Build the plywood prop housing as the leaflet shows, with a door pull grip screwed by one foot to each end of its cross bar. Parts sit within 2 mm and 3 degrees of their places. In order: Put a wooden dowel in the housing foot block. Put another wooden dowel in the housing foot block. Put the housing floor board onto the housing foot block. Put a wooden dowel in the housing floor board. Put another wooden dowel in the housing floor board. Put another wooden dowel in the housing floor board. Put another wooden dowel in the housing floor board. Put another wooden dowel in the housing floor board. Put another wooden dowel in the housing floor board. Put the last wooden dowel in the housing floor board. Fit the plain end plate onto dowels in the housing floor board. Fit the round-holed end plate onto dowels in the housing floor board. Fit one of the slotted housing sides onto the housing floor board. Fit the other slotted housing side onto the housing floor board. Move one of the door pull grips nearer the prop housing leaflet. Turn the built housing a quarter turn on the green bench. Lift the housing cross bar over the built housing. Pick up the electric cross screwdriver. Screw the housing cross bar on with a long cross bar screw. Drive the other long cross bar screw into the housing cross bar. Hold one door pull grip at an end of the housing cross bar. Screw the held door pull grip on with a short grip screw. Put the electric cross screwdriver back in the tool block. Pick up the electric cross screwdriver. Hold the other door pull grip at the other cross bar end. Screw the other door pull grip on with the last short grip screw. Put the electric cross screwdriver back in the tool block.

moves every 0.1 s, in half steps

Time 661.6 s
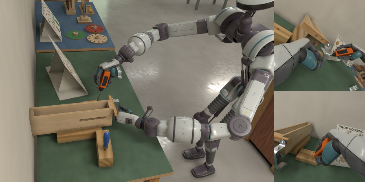C536 R476730570486588455408471473036t520529653i529584655m505586654e570688700 L505745536471526592595499531001t521455653i529433654m506433655e657714481

R499508498
R501498502
hold
hold
hold
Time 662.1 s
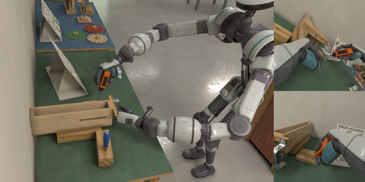C536 R476730570486588455408472473036t520529653i529584655m505586654e570689700 L505745535471526592595499531001t521455653i529433654m506433655e657714481

hold
hold
R499500498
R498502496
R498506496
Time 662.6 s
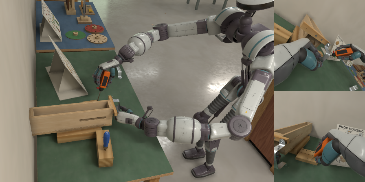C536 R476730570486588455408471473035t520529653i529584655m505586654e570689700 L505745536471526592595500531001t521455653i529433654m506433655e657714481

R498508496
hold
hold
hold
hold
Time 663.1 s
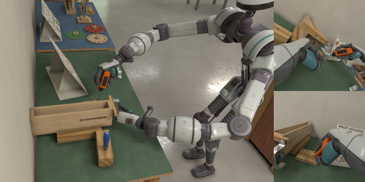C536 R476730570486588454408471473035t520529653i529584655m505586654e570689700 L505745536471526592595500531001t521455653i529433654m506433655e657714481

hold
hold
R503500501
R504492505
R503480507
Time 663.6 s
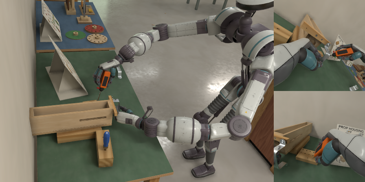C536 R477729570486588455408471473036t520529653i529584655m505586654e571689700 L505745535471526592595499531001t521455653i529433654m506433655e657714481

R505470511
R508468512
R508472512
R505480506
hold
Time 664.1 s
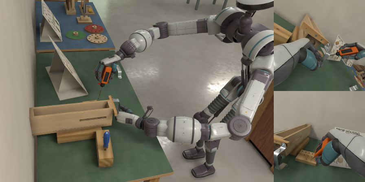C536 R478723573486588455408471473036t520529653i529584655m505586654e571687704 L505745536471526592595500531001t521455653i529433654m506433655e657714481

hold
hold
R500498500
R500502500
R501506497501500502500
R502508495502500504500
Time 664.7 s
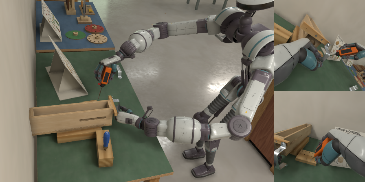C536 R478724573486588455408471473036t520529653i529584655m505586654e571687703 L505745536471526592595500531001t521455653i529433654m506433655e657714481

R502508495
R502508495501500502500
R500508496502502504500
R502508495
R502508495e501502497
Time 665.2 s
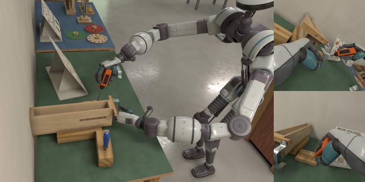C536 R478727571483588456409469473036t520529653i529584655m505586654e571689702 L505745536471526592595500531001t521455653i529433654m506433655e657714481

R501508497501500502500e499500498
R499508498e501502497
R499508498501500502500e500506496
R498504496e500504496
R498508496e500504496
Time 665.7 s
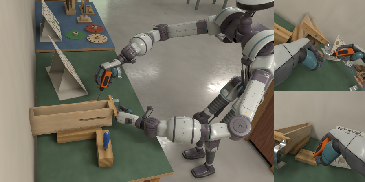C536 R478729570482588456409468473036t520529653i529584655m505586654e571690701 L505745536471526592595500531001t521455653i529433654m506433655e657714481

R498508496e500502496
R498506496
R503498501
hold
hold
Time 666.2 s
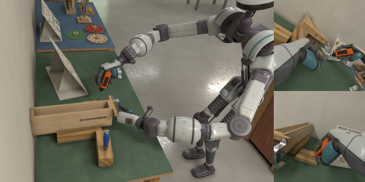C536 R477730570482588456409468473036t520529653i529584655m505586654e571691701 L505745536471526592595499531001t521455653i529433654m506433655e657714481

hold
hold
hold
R502500499
R499502498
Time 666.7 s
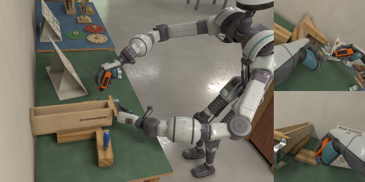C536 R477730570482588456409468473036t520529653i529584655m505586654e571691700 L505745536471526592595500531001t521455653i529433654m506433655e657714481

R499506498
R498508496
hold
hold
hold
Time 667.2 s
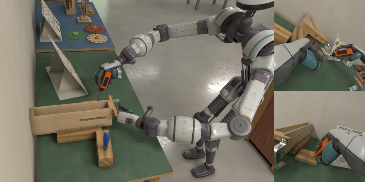C536 R477730570482588456409468473036t519529653i529584655m505586654e571691700 L505745536471526592595500531001t521455653i529433654m506433655e657714481

hold
hold
hold
R503496501
R504488505
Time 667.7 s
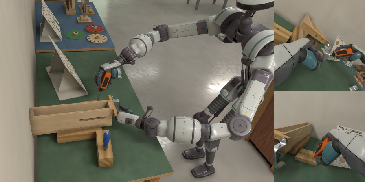C536 R477730570482588456409468473036t519529653i529584655m505586654e571691700 L505745536471526592595500531001t521455653i529433654m506433655e657714481

R506478508
R508468512
R509466514
R508470512
hold
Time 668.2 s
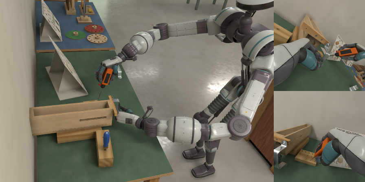C536 R479724572482588456409468473036t519529653i529584655m505586654e571689704 L505745536471526592595500531001t521455653i529433654m506433655e657714481

R501492502
hold
hold
R507480505503498505500
R514464511505496511500
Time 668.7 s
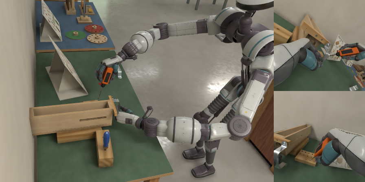C536 R480723573481588457410467472036t519529653i529584655m505586654e571688705 L505745535471526592595499531001t521455653i529433654m506433655e657714481

R524452508510494520500e503484525
R532454502513492527500e504488522
R542456491516490532500e504496518
R549462486516490534500e504502513
R556468478516490534500e506506508
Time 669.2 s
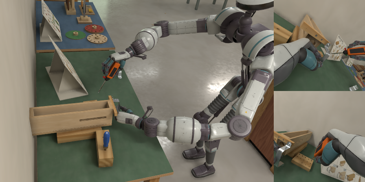C536 R487711573462585464422450462036t519529653i529584655m505586654e573687710 L505745536471526592595499531001t521455653i529433654m506433655e657714481

R561470475516490534500e506508504
R567476472516490532500e504512500
R568484472516490532500e504516498
R569488469516490534500e504518494
R571490468516490534500e505518491
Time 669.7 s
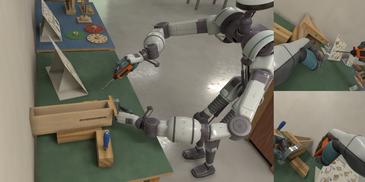C536 R503705566440574471445435448036t519529653i529584655m505586654e574690710 L505745536471526592595500531001t521455653i529433654m506433655e657714481

R573500467516488532500e506520490
R572504470516490532500e506522490
R573512472516490534500e508524489
R571518473516490534500e508528489
R568522474516490534500e510528489 L500498500
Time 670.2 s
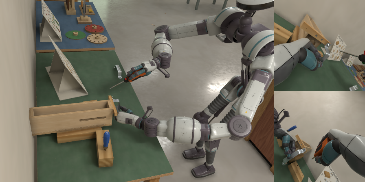C536 R521706559422557474471430434036t520529653i529584655m505586654e576696707 L505745536471526592595500530001t521455653i529433654m506433655e657714481

R566528475516490532500e510528489
R562530477516490532500e511526490
R558538479516490532500e512528492
R555544480516488534500e514528493
R553548481516488534500e513528494
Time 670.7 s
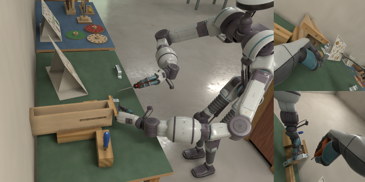C536 R536714553410534473498436424036t520529653i529584655m505586654e579704704 L505745535471526592595499531001t521455653i529433654m506433655e657714481

R549550483516490532500e513526494
R544554485516490532500e512524492
R531548485515490531500e509518491
R515546486512492525500e506512490
R489526486507496514500e498502486
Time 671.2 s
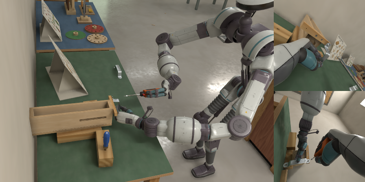C536 R546726549406512468522449417036t520529653i529584655m505586654e582710702 L505745536471526592595499531001t521455653i529433654m506433655e657714481

R464508484e490492485
R453500485e489490486
R454498487e489490487
R464498490e490492489
R474498492e494494492
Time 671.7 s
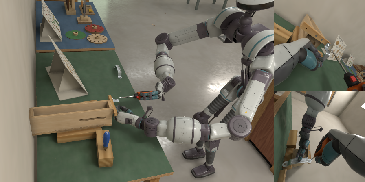C536 R536727545406510468523450417036t520529653i529584655m505586654e580708698 L505745535471526592595499531001t521455653i529433654m506433655e657714481

R487498495e496496495
R492498497
hold
hold
hold
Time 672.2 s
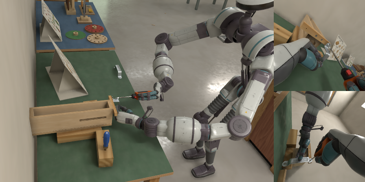C536 R533727544406510468523450417036t520529653i529584655m505586654e579708697 L505745536471526592595500531001t521455653i529433654m506433655e657714481

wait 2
R496500500
R493500499501498502500 L497498499
R490500498
R490500498
R490500498
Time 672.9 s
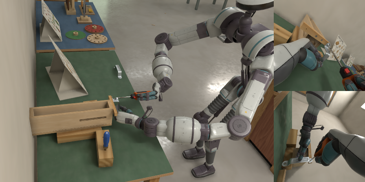C536 R532727544406509467524450417036t520529653i529584655m505586654e579708697 L504745535471526592595499530001t521455653i529433654m506433655e657714481

R490500498
R490498498
R492498497
R492498497
R490500498
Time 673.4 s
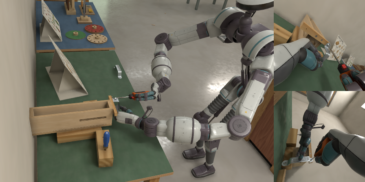C536 R529727543406509467524450417036t520529653i529584655m505586654e579708696 L504745535471526592595500531001t521455653i529433654m506433655e657714481

R490500498
R490498498
R489498496e495494494
R501498502
hold
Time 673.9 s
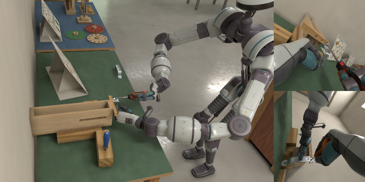C536 R528727543406509467524450417036t520529653i529584655m505586654e578707696 L505745535471526592595499531001t521455653i529433654m506433655e657714481

hold
Rm501487495
hold
hold
R497498499
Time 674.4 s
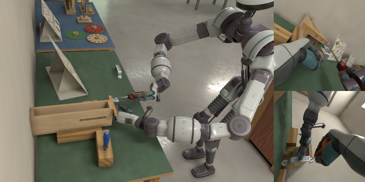C536 R528727543406509467524450417035t520529653i529584655m506586654e578707696 L504745535471526592595499531001t521455653i529433654m506433655e657714481

R495498498
hold
hold
hold
R488498499
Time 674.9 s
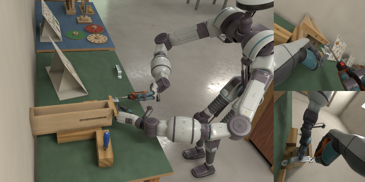C536 R528727543406509467524450417035t520529653i529584655m506586654e578707696 L505745535471526592595499531001t521455653i529433654m506433655e657714481

R484498499
R482498500
hold
hold
hold
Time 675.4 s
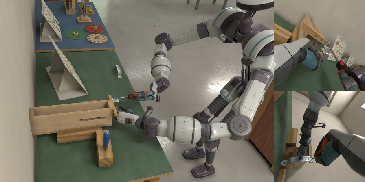C536 R528727543406509467525451417035t519529653i529584655m506586654e578707696 L505744535471526592595499531001t521455653i529432654m506433655e657714481

R483500497
hold
hold
hold
hold
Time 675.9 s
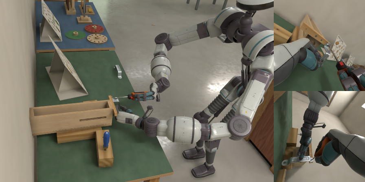C536 R528728543406509467524451416035t519529652i529584655m506586654e578707695 L505744535471526592595500531001t521455653i529432654m506433655e657714481

hold
R488496499
R494496501
R496498500
hold
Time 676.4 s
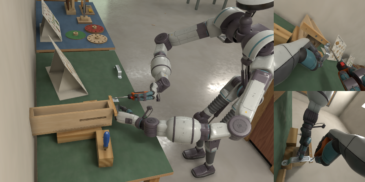C536 R528727543406509467524451416035t520529653i529584655m506586654e579708696 L504745535471526592595499531001t521455653i529433654m506433655e657714481

hold
hold
hold
hold
hold
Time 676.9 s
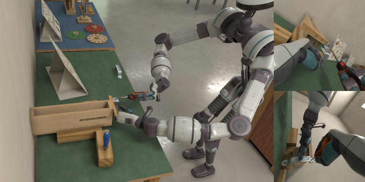C536 R528727543406509467524451417035t520529653i529584655m506586654e579708696 L505745535471526592595499531001t521455653i529433654m506433655e657714481

hold
hold
hold
hold
hold
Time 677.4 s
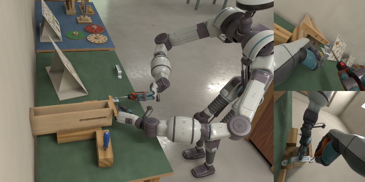C536 R528727543406509467524451417035t520529653i529584655m506586654e579708696 L505745535471526592595500531001t521455653i529433654m506433655e657714481

hold
hold
hold
hold
hold
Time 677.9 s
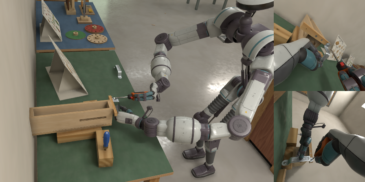C536 R528727543406509467524451417035t520529653i529584655m506586654e579708696 L505745535471526592595500531001t521455653i529433654m506433655e657714481

hold
hold
hold
hold
hold
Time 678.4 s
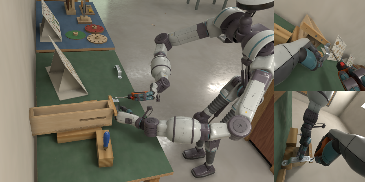C536 R528727543406509467524451417035t520529653i529584655m506586654e579708696 L505745535471526592595500531001t521455653i529433654m506433655e657714481

R498496501
R503496501
L500502500
hold
R500500500 L501502502
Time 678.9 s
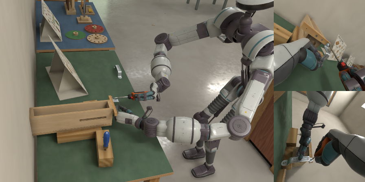C536 R528727543406509467524450417035t520529653i529584655m506586654e579708696 L504745535471526592595500530001t521455653i529433654m506433655e657714481

R500502500
hold
R500500500
hold
hold
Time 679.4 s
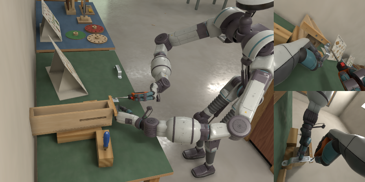C536 R528728543406509467524450417035t520529653i529584655m506586654e579708696 L504745536471526592595500531001t521455653i529433654m506433655e657714481

hold
R500500500
hold
hold
R493498499
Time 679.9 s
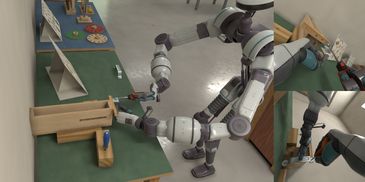C536 R528728543406509467524450417035t520529653i529584655m506586654e579708696 L504745536471526592595500531001t521455653i529433654m506433655e657714481

R486500498
R486500498
hold
hold
L497502499
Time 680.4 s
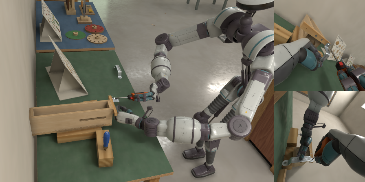C536 R528728542406509467525451417035t519529653i529584655m506586654e579708695 L505745536471526592595500531001t521455653i529433654m506433655e657714481

R487498500
hold
hold
hold
hold
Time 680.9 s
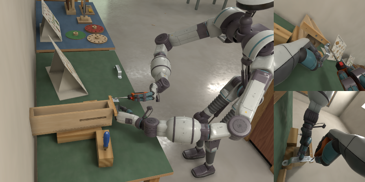C536 R527728542406509467525451417035t519529653i529584655m506586654e579708696 L505745536471526592595500531001t521455653i529433654m506433655e657714481

R486500498
hold
hold
hold
R486498498
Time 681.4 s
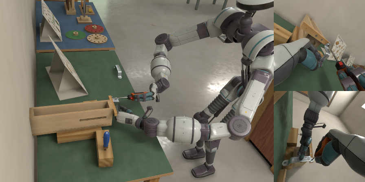C536 R527728542406509467525451417035t519529652i529584655m506586654e579708695 L505745536471526592595500531001t521455653i529433654m506433655e657714481

hold
hold
hold
hold
R487498500
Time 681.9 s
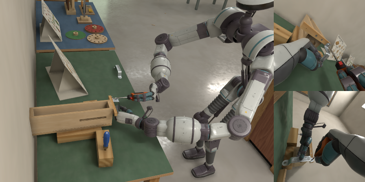C536 R527728542406509467524451416035t519529652i529584655m506586654e579708695 L505745536471526592595500531001t521455653i529433654m506433655e657714481

R484498499
R481500498
R479500497
R477498498497502499500
R477498498
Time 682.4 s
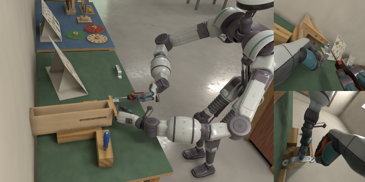C536 R527728542406509467524451417035t519529652i529584654m506586654e579709695 L505745536471526592595500531001t521455653i529433654m506433655e657714481

R476498496
R474498497
hold
hold
R476498496497500499500
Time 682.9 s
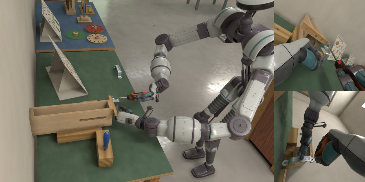C536 R526728542406509467524450417035t519529652i529584654m506586654e579709695 L505745536471526592595500531001t521455653i529433654m506433655e657714481

R476498496
R476498496
R476496496
R476496496 Lt504479492m500510495
hold
